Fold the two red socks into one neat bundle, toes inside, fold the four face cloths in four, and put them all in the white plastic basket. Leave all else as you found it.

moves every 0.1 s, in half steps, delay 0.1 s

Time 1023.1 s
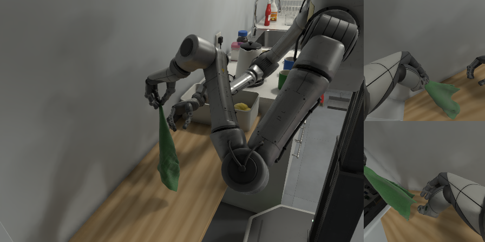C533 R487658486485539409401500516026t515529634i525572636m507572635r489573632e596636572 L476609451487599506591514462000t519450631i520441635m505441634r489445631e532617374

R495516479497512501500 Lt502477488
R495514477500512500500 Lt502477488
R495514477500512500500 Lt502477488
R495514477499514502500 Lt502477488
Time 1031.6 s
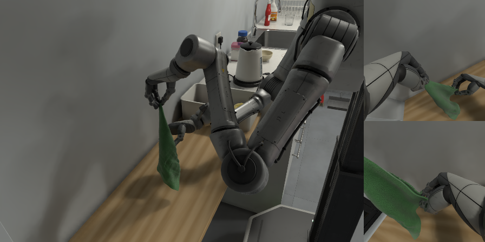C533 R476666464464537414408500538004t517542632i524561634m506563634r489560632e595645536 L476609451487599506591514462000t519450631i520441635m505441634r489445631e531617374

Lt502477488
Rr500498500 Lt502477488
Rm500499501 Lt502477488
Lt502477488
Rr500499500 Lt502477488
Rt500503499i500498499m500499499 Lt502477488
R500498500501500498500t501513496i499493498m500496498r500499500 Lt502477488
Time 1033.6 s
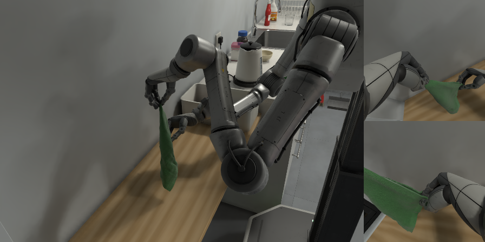C533 R479662474465538415408500538000t518547632i521560635m505556633r489554632e597644550 L476609451487599506591514462000t519450631i520441635m505441635r489445631e531617374

Rt503526487 Lt502477488
Rt503526487 Lt502477488
R502498501t503526487 Lt502477488
Rt503526487 Lt502477488
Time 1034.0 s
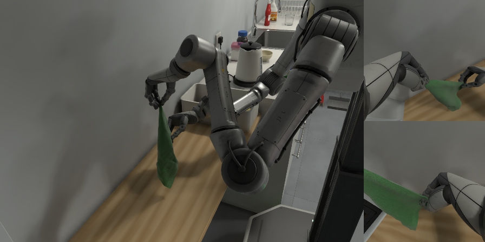C533 R479662474465538414408500538000t518547632i520561635m505556633r489554632e597644550 L476610451487599506591514462000t519450631i520441635m505441635r489445631e531617374

Rt503526487 Lt502477488
R504498502t503526487 Lt502477488
Rt503526487 Lt502477488
Rt503526487 Lt502477488
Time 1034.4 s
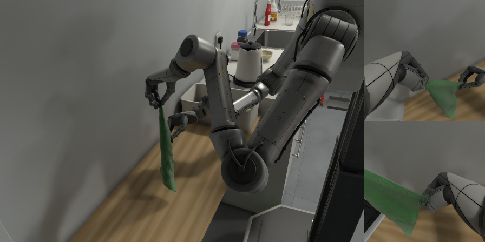C533 R479662474465538414408500538000t518547632i520561635m505556633r489554632e597644550 L476609451487599506591514462000t519450631i520441635m505441635r489445631e531617374

Rt503526487 Lt502477488
Rt503526487 Lt502477488
Rt503526487 Lt502477488
Rt503526487 Lt502477488
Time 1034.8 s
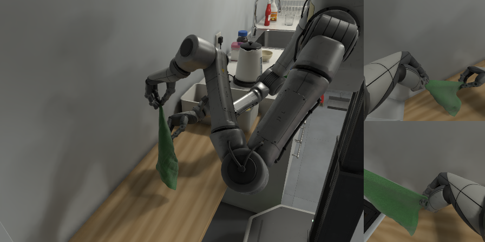C533 R479662474465538414408500538000t518547632i520561635m505556633r489554632e597644550 L476609451487599506591514462000t519450631i520441635m505441635r489445631e531617374

Rt503526487 Lt502477488
Rt503526487 Lt502477488
Rt503526487 Lt502477488
Rt503526487 Lt502477488
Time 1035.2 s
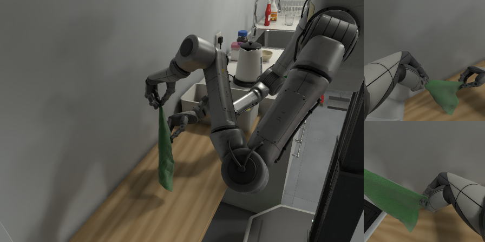C533 R479662474465538414408500538000t518547632i520561635m505556633r489554632e597644550 L476609451487599506591514462000t519450631i520441635m505441635r489445631e531617374

Rt503526487 Lt502477488
Rt503526487 Lt502477488
Rt503526487 Lt502477488
Rt503526487 Lt502477488
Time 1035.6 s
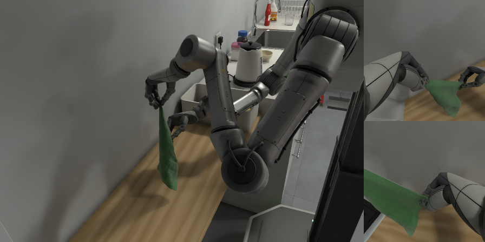C533 R479662474465538414408500538000t518547632i520561635m505556633r489554632e597644550 L476609451487599506591514462000t519450631i520441635m505441635r489445631e531617374

Rt503526487 Lt502477488
Rt503526487 Lt502477488
Rt503526487 Lt502477488
Rt503526487 Lt502477488
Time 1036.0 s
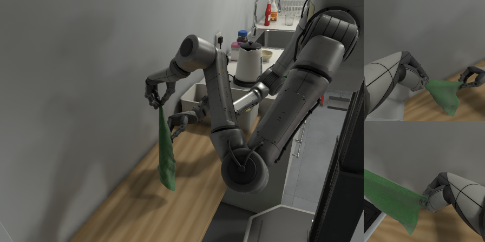C533 R479662474465538414408500538000t518547632i520561635m505556633r489554632e597644550 L476609451487599506591514462000t519450631i520441635m505441635r489445631e531617374

Rt503526487 Lt502477488
Rt503526487 Lt502477488
Rt503526487 Lt502477488
Rt503526487 Lt502477488
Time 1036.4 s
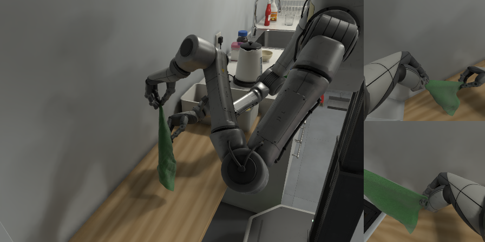C533 R479662474465538414408500538000t518547632i520561635m505556633r489554632e597644550 L476609451487599506591514462000t519450631i520441635m505441635r489445631e531617374

Rt503526487 Lt502477488
Rt503526487 Lt502477488
Rt503526487 Lt502477488
Rt503526487 Lt502477488
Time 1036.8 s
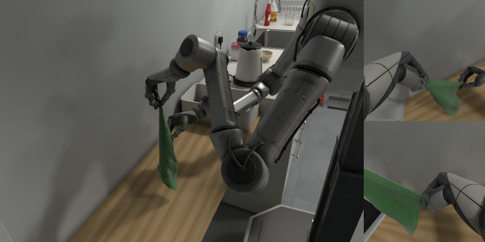C533 R479662474465538414408500538000t518547632i520561635m505556633r489554632e597644550 L476609451487599506591514462000t519450631i520441635m505441635r489445631e531617374

Rt503526486 Lt502477488
Rt503526486 Lt502477488
Rt503526487 Lt502477488
Rt503526487 Lt502477488
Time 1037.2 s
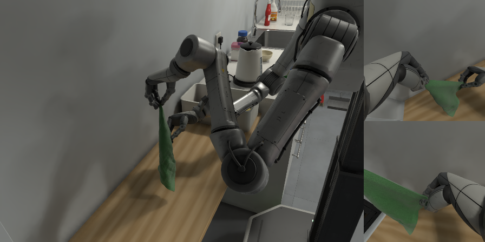C533 R479662474465538414408500538000t518547632i520561635m505556633r489554632e597644550 L476609451487599506591514462000t519450631i520441635m505441635r489445631e531617374

Rt503526487 Lt502477488
Rt503526486 Lt502477488
Rt503526486 Lt502477488
Rt503526487 Lt502477488
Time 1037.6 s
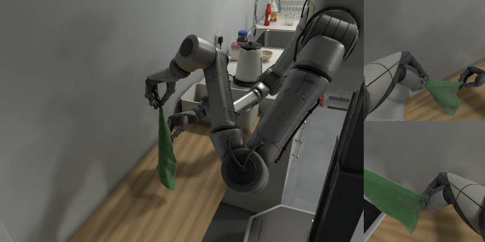C533 R479662474465538414408500538000t518547632i520561635m505556633r489554632e597644550 L476609451487599506591514462000t519450631i520441635m505441635r489445631e531617374

Rt503526487 Lt502477488
Rt503526487 Lt502477488
Rt503526486i501480491 Lt502477488
Rt503526486 Lt502477488
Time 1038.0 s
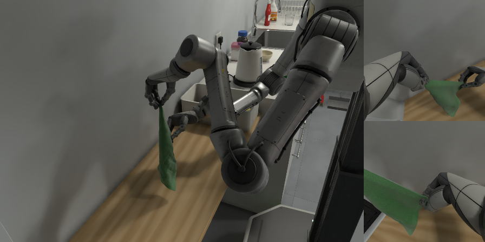C533 R479662474465538414408500538000t518547632i520561635m505556633r489554632e597644550 L476609451487599506591514462000t519450631i520441635m505441635r489445631e531617374

Rt503526486 Lt502477488
Rt503526487 Lt502477488
Rt503526487 Lt502477488
Rt503526487 Lt502477488
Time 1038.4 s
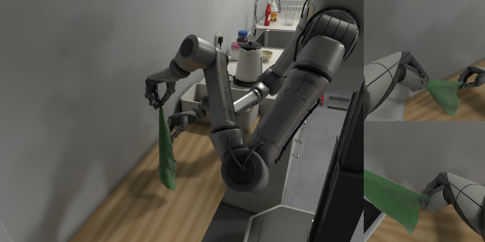C533 R479662474465538414408500538000t518547632i523561635m505556633r489554632e597644550 L476609451487599506591514462000t519450631i520441635m505441635r489445631e531617374

Rt503526487 Lt502477488
Rt503526486 Lt502477488
Rt503526486 Lt502477488
R503494506503498499500t503526486 L504498502t502477488
R507490513505498498500t503526486 L502500501t502477488
R508488518509496496500t503526487 L501504503498502499500t502477488
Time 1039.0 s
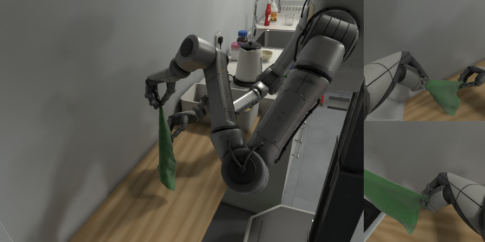C533 R479661475466540415407500537000t518548632i523561635m505556633r489554632e596643553 L476610451487599506591514462000t519450631i520441635m505441635r489445631e531617374

R509486521512496495500t503526487 L500504504498504499500t502477488
R508484523514496496500t503526486 L500504504498504499500t502477488
R508482523514496496500t503526486e468464558 L499504502499504497500t502477488
R512482525516494495500t503526486 L499506502499504497500t502477488
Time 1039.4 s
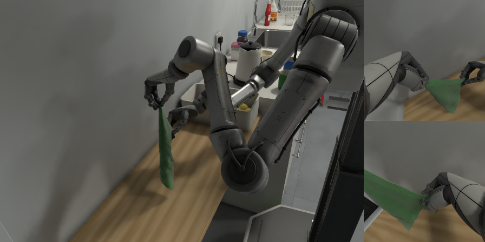C533 R481659480469548418406500535000t518548632i523561635m505556633r489554632e591637564 L475611452489599505590512459000t519450631i520441635m505441635r489445631e531617374

R512482527517494494500t503526487 L498506504498504499500t502477488
R511480529517494494500t503526487 L499506506498504499500t502477488
R511478529517494494500t503526487 L499506506499504497500t502477488
R511478529519494494500t503526486 L499506506501506498500t502477488
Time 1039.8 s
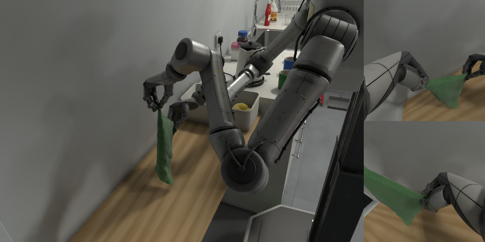C533 R483656486475560424405500532000t518548632i523561635m505556633r489554632e585628576 L474613452491599505589511456000t519450631i520441635m505441635r489445631e531617374

R511478529519494494500t503526486 L499506506501506498500t502477488
R513478530519494494500t503526486 L501506507501506498500t502477488
R512478532519494494500t503526487 L500506512501506498500t502477488
R512478532519494494500t503526487e468438542 L501506514502506496500t502477488
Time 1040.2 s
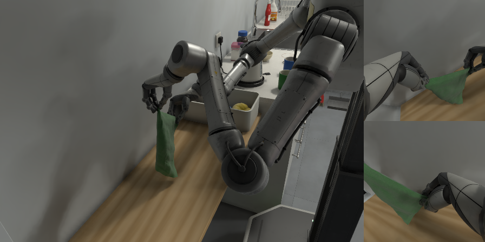C533 R485652492480570432404500528000t518548632i524561635m505556633r489554632e580618585 L474615454492600506587509452000t519450631i520441635m505441635r489445631e532617374

R512478532519492494500t503526487 L501506514500506496500t502477488
R511476534521494495500t503526486 L499506513499506497500t502477488
R512476532522494494500t503526486 L499506513501506498500t502477488
R513474530522494494500t503526486 L501508514502506496500t502477488
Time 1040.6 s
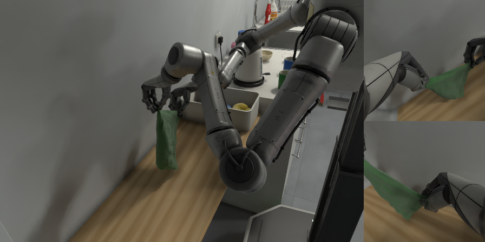C533 R487648499485580442403500524000t518548632i524561635m505556633r489554632e574605593 L473617457495600506585507449000t519450631i520441635m505441635r489445631e530618375

R513474530521492495500t503526487 L503510515502506496500t502477488
R511474529521492495500t503526487 L503510515501506498500t502477488
R510474531521494495500t503526487 L502508517501506498500t502477488
R511472529521494495500t503526486e478438515 L502508517501506498500t502477488
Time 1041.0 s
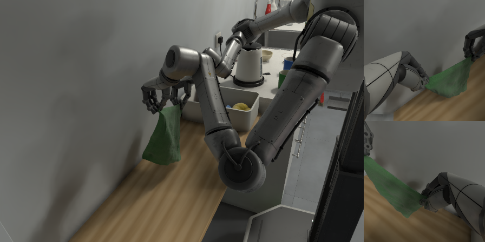C533 R489644506490588454402500520000t518548632i524561636m505557633r489554632e570594597 L473619460498600507583506445000t519450631i520441635m505441635r489445631e530618377

R512474527521494495500t503526486e479438514 L502510517500506496500t502477488
R511474526521494495500t503526486 L503512515t502477488
R510474524520494497500t503526487 L503510515501504498500t502477488
R511474522520494497500t503526487 L505510516501506498500t502477488
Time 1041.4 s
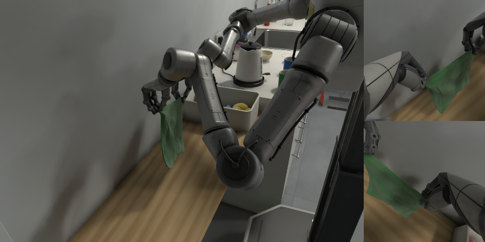C533 R491639512495594467401500515000t518548632i524561636m505557633r489554632e567583600 L473622463500600508582504442000t519450631i520441635m505441635r489445631e529619379

R511474522518494496500t503526487 L505510516499506497500t502477488
R509476521518494496500t503526486 L505510516499504497500t502477488
R510478519517494498500t503526486 L505508516499504497500t502477488
R509478516517494498500t503526486 L505508516499504497500t502477488
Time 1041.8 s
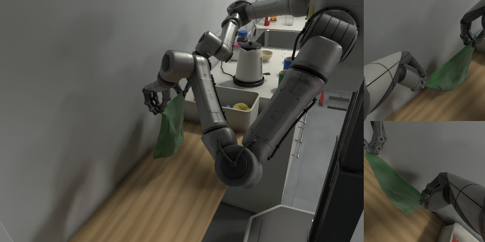C533 R493634516498598480401500511000t518548632i524561636m505557634r489554632e565574601 L474624467503600507579502439000t519450631i520441635m505441635r489445631e529620381

R508478514517494498500t503526487 L504508514499504497500t502477488
R507480513514496499500t503526487 L505508512501504498500t502477488
R508484511512496500500t503526487 L504506509501504498500t502477488
R507490508507498499500t503526486 L503504506t502477488
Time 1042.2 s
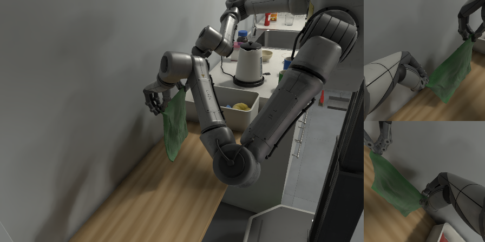C533 R494631519499599490400500508000t518548632i524561636m505557634r489554632e563568601 L474627469505600507578501437000t519450631i520441635m505441635r489445631e528620383

Rt503525486 Lt502477488
R504498502t503525486 Lt502477488
Rt503525487e496490498 Lt502477488
Rt503526487 Lt502477488
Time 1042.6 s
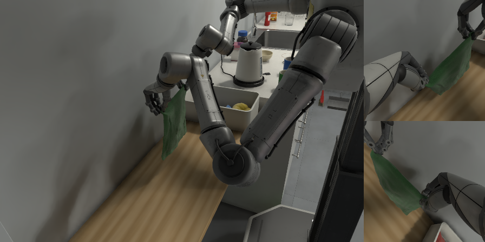C533 R495630520500600491400500508000t518548632i524561636m505557633r489554632e563567601 L474627470505600507577500437000t519450631i520441635m505441635r489445631e528620383

Rt503526487 Lt502477488
Rt503526487 Lt502477488
Rt503525487 Lt502477488
Rt503525487 Lt502477488
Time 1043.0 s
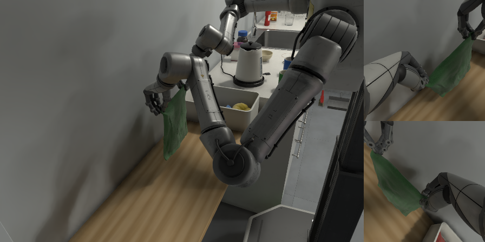C533 R495630520500600491400500508000t518548632i524561636m505557634r489554632e562566601 L474627470505600507577501437000t519450631i520441635m505441635r489445631e528620383

Rt503525487 Lt502477488
Rt503525487 Lt502477488
Rt503525487 Lt502477488
Rt503525487 Lt502477488
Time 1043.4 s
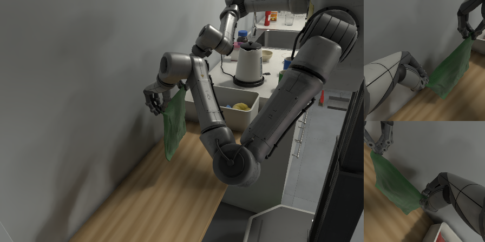C533 R495630520500600491400500508000t518548632i524561636m505557634r489554632e562566601 L474627470505600507577501437000t519450631i520441635m505441635r489445631e528620383

Rt503525487 Lt502477488
Rt503525487 Lt502477488
Rt503525487 Lt502477488
Rt503525487 Lt502477488
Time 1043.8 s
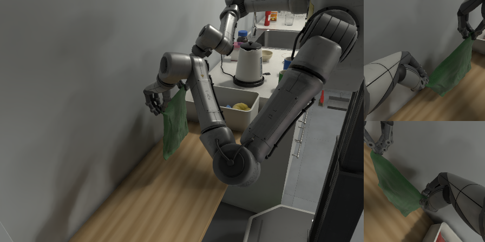C533 R495630520500600491400500508000t518548632i524561636m505557634r489554632e562566601 L474627470505600507577501437000t519450631i520441635m505441635r489445631e528620383

Rt503525487 Lt502477488
Rt503525487 Lt502477488
Rt503525487 Lt502477488
Rt503525487 Lt502477488
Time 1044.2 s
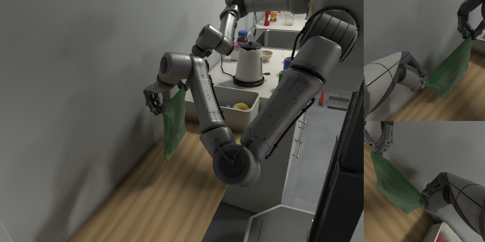C533 R495630520500600491400500508000t518548632i524561636m505557634r489554632e562566601 L474627470505600507577501437000t519450631i520441635m505441635r489445631e528620383

Rt503525487 Lt502477488
Rt503525487 Lt502477488
Rt503525487 Lt502477488
Rt503525487 Lt502477488
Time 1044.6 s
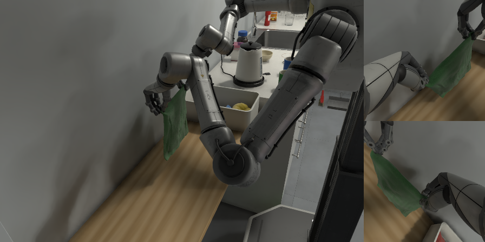C533 R495630520500600491400500508000t518548632i524561636m505557634r489554632e562566601 L474627470505600507577501437000t519450631i520441635m505441635r489445631e528620383

Rt503525487 Lt502477488
Rt503525487 Lt502477488
Rt503525487 Lt502477488
Rt503525487 Lt502477488
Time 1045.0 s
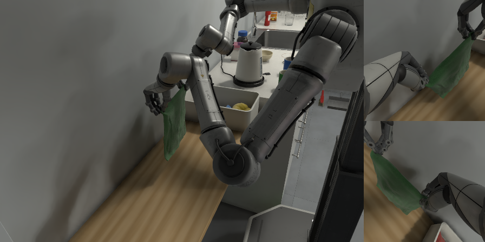C533 R495630520500600491400500508000t518548632i524561636m505557634r489554632e562566601 L474627470505600507577501437000t519450631i520441635m505441635r489445631e528620383

Rt503525487 Lt502477488
Rt503525487 Lt502477488
Rt503525487 Lt502477488
Rt503525487 Lt502477488
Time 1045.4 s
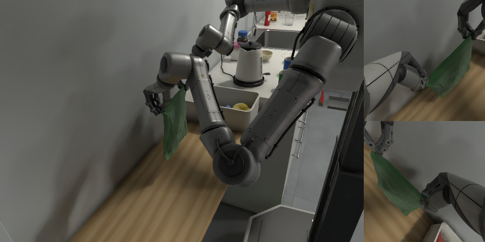C533 R495630520500600491400500508000t518548632i524561636m505557634r489554632e562566601 L474627470505600507577501437000t519450631i520441635m505441635r489445631e528620383

Rt503525487 Lt502477488
Rt503525487 Lt502477488
Rt503525487 Lt502477488
Rt503525487 Lt502477488
R498502504t503525487 L499504502t502477488
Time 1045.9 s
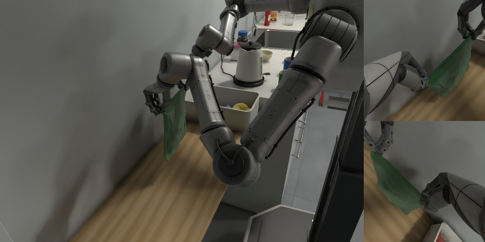C533 R495630520500600491400500508000t518548632i524561636m505557634r489554632e562566601 L474627470505600507577501437000t519450631i520441635m505441635r489445631e528620383

R494508506t503525487 L494512503t502477488
R492512507t503525487 L491520504t502477488
R489514508t503525487 L488524505t502477488
R491516509t503525487 L490528506t502477488
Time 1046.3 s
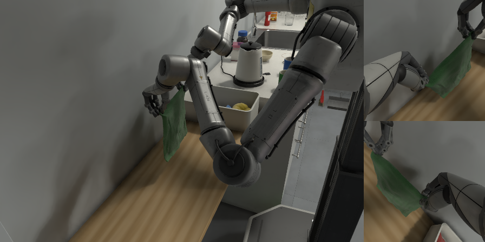C533 R493632521500600491400500508000t518548632i524561636m505557634r489554632e562567600 L472630470505600507577500437000t519450631i520441635m505441635r489445631e529622384

R492520507t503525487 L491528504t502477488
R494522506t503525487 L494530503t502477488
R497524505t503525487 L495530502498500499500t502477488
R501524503t503525487 L500532500t502477488
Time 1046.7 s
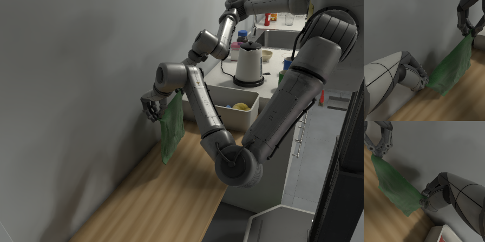C533 R490637522500600491400500508000t518548632i524561636m505557634r489554632e563571600 L470637471506600507577500437000t519450631i520441635m505441635r489445631e530624384

R504528500t503525487 L503530499t502477488
R512530500t503525487 L509530496t502477488
R518530496t503525487 L517530494t502477488
R522530494t503525487 L522530494t502478488
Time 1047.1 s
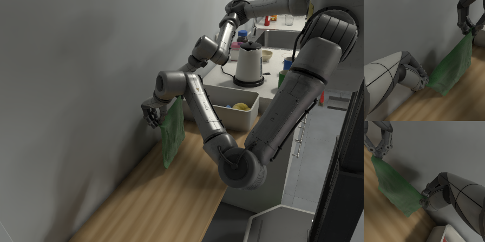C533 R491643521500600491400500508000t518548632i524561636m505557634r489554632e563576599 L470644471506600506577499437000t519450631i520441635m505441635r489445631e534626384

R524530493t503525487e505524496 L525530491t502478488i501519492
R530530491t503525487e507522499 L528528490t502478488
R534530489t503525487e506524497 L532528488t502478488
R537528486t503525487 L535526485t502478489r500501500
